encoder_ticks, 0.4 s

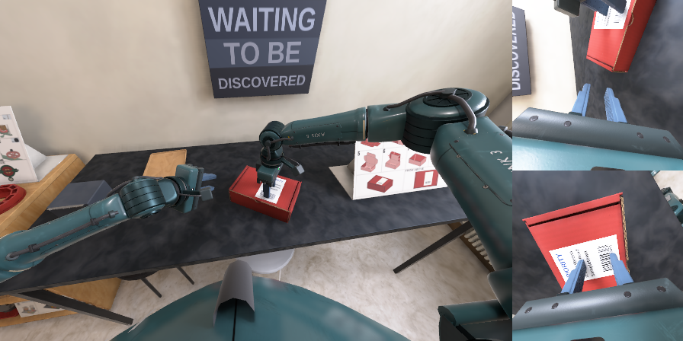R joints 98 21 -114 86 -81 69 1, 498 -87 79, 1 -1 -100, -87 49 -1, 44. L joints 48 51 -63 128 27 -57 -41, 481 100 145, 71 -41 -57, -50 27 -82, 27. Torso joints 324. Base. Camera 112 -7 518, 74 -6 -67, -9 -100 0
3160,2287,745,3023,1125,2836,2056,44,2591,2624,1328,3507,2356,1394,1576,27,324,0,0,2048

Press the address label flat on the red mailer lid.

3248,2389,769,3171,1151,2890,2091,44,2591,2624,1328,3507,2356,1394,1576,27,324,0,0,2048
